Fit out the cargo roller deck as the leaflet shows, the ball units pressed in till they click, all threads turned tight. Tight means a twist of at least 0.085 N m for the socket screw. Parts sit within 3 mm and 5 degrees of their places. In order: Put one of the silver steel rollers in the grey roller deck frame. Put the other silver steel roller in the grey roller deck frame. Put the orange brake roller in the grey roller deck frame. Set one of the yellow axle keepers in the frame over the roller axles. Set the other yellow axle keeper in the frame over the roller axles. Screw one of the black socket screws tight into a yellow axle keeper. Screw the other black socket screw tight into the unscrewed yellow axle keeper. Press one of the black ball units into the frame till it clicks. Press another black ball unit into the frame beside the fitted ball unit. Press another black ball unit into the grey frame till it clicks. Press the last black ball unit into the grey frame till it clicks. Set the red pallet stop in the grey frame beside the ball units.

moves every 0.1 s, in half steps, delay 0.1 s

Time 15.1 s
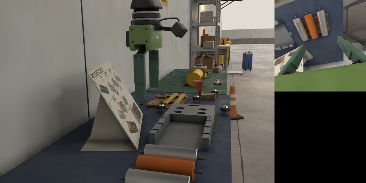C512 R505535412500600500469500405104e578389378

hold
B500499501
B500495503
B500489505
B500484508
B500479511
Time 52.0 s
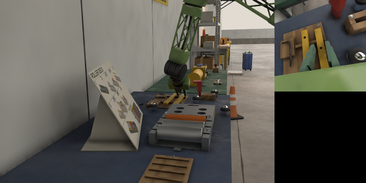C512 R562592640524571567594500466031e583441576

R500504500
hold
R500500500500500500482
hold
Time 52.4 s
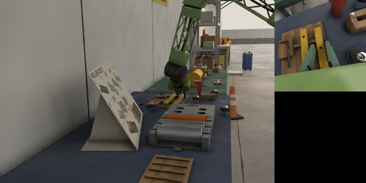C512 R562593640524571567594500466031e583441576

hold
hold
hold
hold
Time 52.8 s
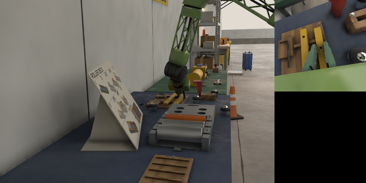C512 R562593640524570567594500466022e583441576

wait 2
R499480496499502501500
R498460486498508504500
R491448457497524511500
R482448427495538518500
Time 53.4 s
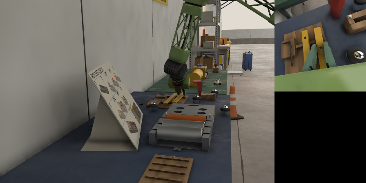C512 R561589639525571566593501463021e585438574

R476456408493548522500
R478466401493554525500
R475478401492558524500
R475482398489558524500
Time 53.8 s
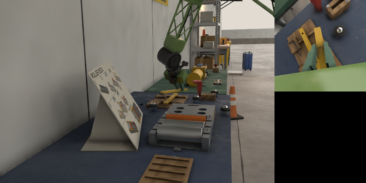C512 R557579621533578553574513434021e587429562

R473484400489558524500
R473486400489558521500
R472490398488558519500
R471494400486558518500
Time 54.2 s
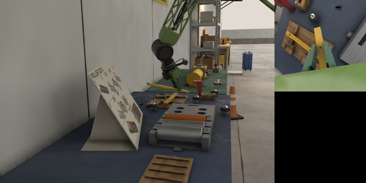C512 R551576599538587532536518408021e587425554

R471492400485558516500
R471492400484560515500
R471494400482560513500
R471496400483560511500
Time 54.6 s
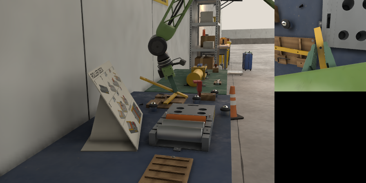C512 R544574577535593507491510401021e587422548

R469496401481560506500
R469494401480560505500
R468496399479560503500
R468496399479560500500
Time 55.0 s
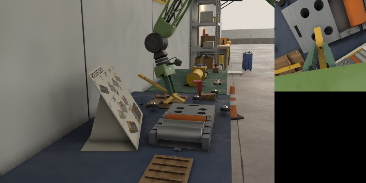C512 R537573555526594480448497414021e587421545

R466498401479558498500
R468498402479558498500
R468500402478560496500
R468500402478558493500
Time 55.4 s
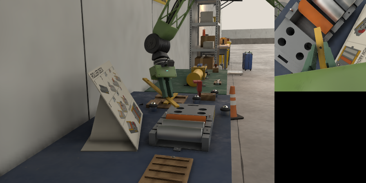C512 R530572533513589457417487446021e586421541

R463504403476558489500
R465506402476558489500
R465510402475556488500
R465514405477554486500
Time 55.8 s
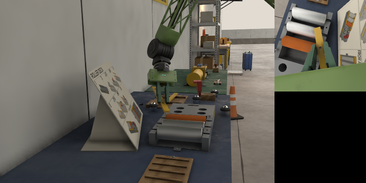C512 R521573509494579439401488495021e581424533

R467524416479548486500
R476530432484540488500
R485532460490524492500
R495528483496510498500
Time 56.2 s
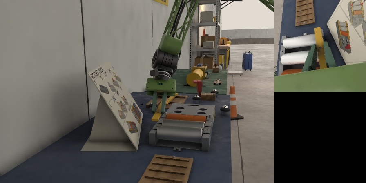C512 R515577494481572433403499526021e576428527

R500516497
R500506500
hold
hold
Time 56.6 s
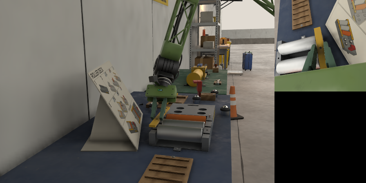C512 R514581492478570432405500530021e574431527

R501506501
R501512501501500499500
R500516500
R500514500
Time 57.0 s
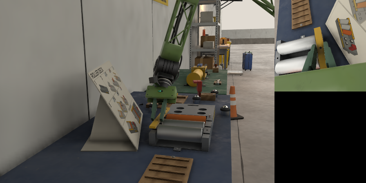C512 R514582492479571433405500530021e573431527

R500514500
R500512500
R500508500
R500504500
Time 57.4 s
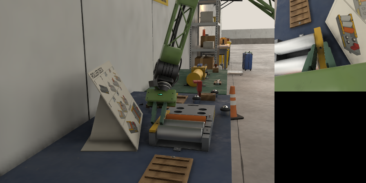C512 R514586492479571433405500530021e571434527

hold
hold
R500502500500500500510
R500500500500500500507
hold
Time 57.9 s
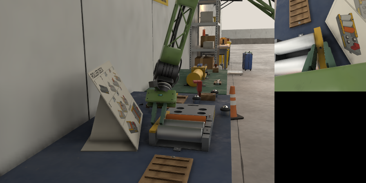C512 R514586492479571433405500530022e571434527

hold
hold
hold
R501480501500498500500
R504460510503494503500
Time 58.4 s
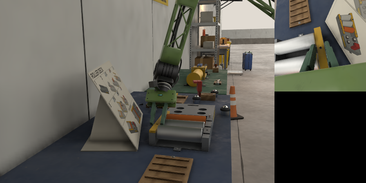C512 R514585492479571433405500530029e571434527

R512454543509476510500
R519460574518456516503
R523474593522446518500
R524484595522442518500
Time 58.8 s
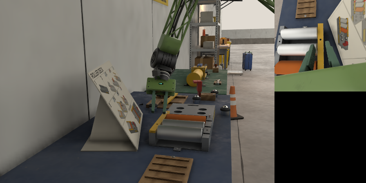C512 R518576506490577437401488501032e579426533

R523494593522442515500
R523498593522442515500
R524498595523442514500
R523502596524442511500
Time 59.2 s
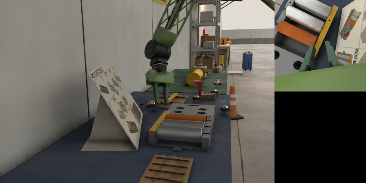C512 R523575524503585447410480462032e582425539

R523502596522440509500
R523502596522438507500
R523504596522440504500
R520504596521440502500
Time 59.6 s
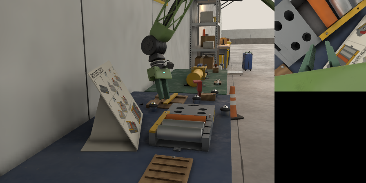C512 R528575545517593467438484423032e584424544

R521504597521438500500
R521504597521438497500
R520504596522440494500
R518506597520440492500
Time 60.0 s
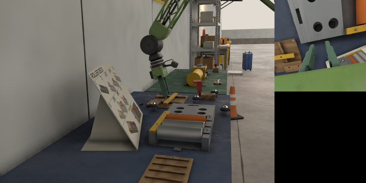C512 R533576566528596492478498402032e584425547

R518506597519438488500
R520506599518438487500
R518506597518440484500
R518506597519440482500
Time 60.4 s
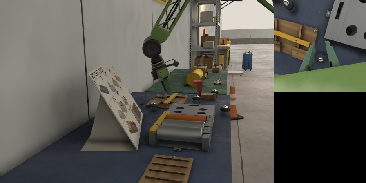C512 R537577588533592518524510404032e583427550

R515508597516440480500
R515508597515442478500
R515510600515442475500
R515514597515442475500
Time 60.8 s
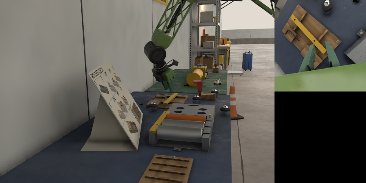C512 R542578612533582546570512429032e582431557

R513518594514444474500
R513520586512448475500
R509524563509462481500
R505524538506478486500
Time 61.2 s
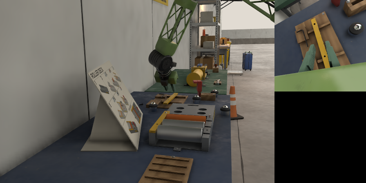C512 R544582629527573563590503457032e581435563

R502516517503488494500
R501506504501496499500
hold
hold
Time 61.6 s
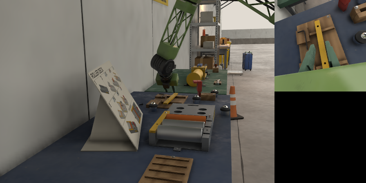C512 R545584632525571566593500464032e580439566

hold
hold
R505508512
R510516523
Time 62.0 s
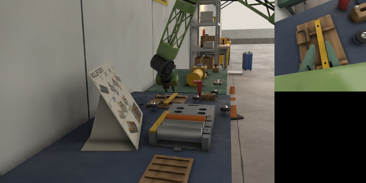C512 R545585633525571566593500464032e580439566

R512524527
R509526522
R505526514
R502524509
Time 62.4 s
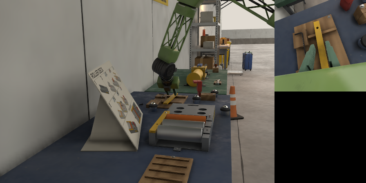C512 R547590638525571566593500464032e579442570

R501518501
R500510500
R500504500
hold
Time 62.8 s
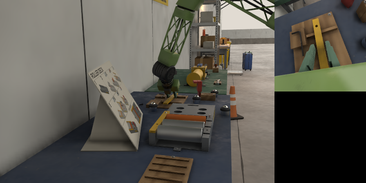C512 R547593638525571566593500464032e578445572

hold
R500500500500500500481
hold
hold
hold
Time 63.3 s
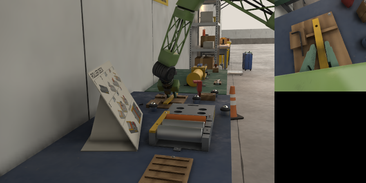C512 R547593638525571566593500464023e578445572

hold
hold
hold
hold
R500480494
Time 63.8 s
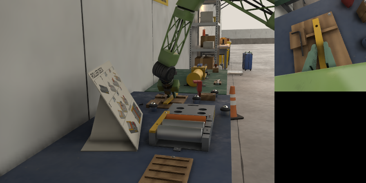C512 R547593638525571566593500464021e578445572

R502460485500498500500
R508450452501492499500
R511458420500488497500
R513466401500486497500
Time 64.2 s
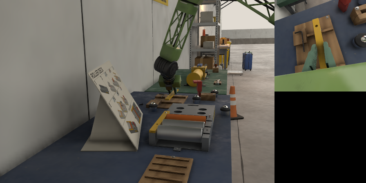C512 R548585631523570567595500468021e580439567

R513476399500486497500
R513486396499484496500
R513490396499484496500
R513492396500484497500
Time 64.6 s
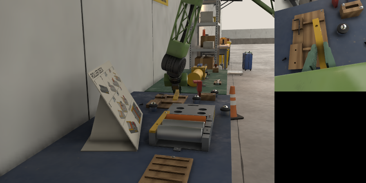C512 R551581608516570570598498480021e581430551

R513494396500482500500
R515492394500482500500
R513494396499482499500
R510496396499480499500
